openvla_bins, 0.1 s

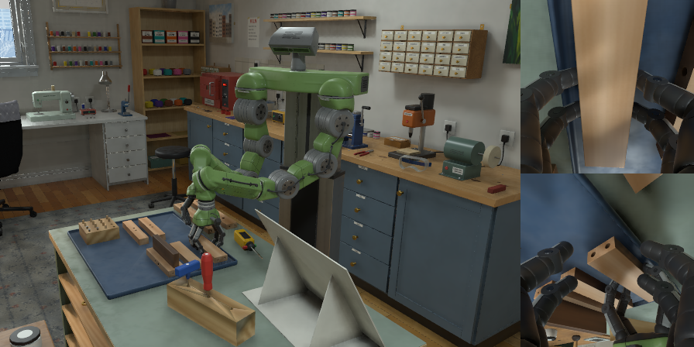R -234 182 1791, -2 99 -14, 100 1 -7, 61, tips 19 -39 147, 18 39 147, -18 39 147, -18 -39 146. L -190 263 1694, -1 96 28, -84 14 -53, 42, tips 18 29 145, 18 -30 146, -18 -30 146, -18 29 145. Base. Camera 747, 2 -96 -28

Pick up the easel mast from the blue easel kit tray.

125 128 128 129 126 130 121 128 130 128 128 127 128 128 127 128 128 129 128 128 128 128 128 128 128 56 128 128 128 128 128 128 128 128 128 128 128 128 128 128 128
